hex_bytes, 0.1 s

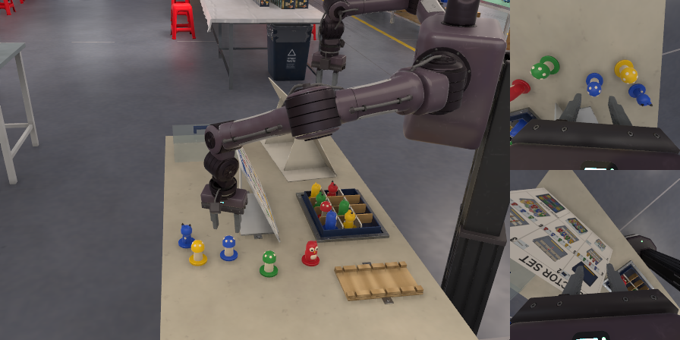R 269 528 1681, 0 100 0, 88 0 -47, 43. L -57 729 1089, 5 98 20, -97 0 25, 50. Base. Camera 840, 1 46 89, 100 -3 0

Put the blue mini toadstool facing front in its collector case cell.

8008008008008008009CD7FB7F686C8008008008B1800800800
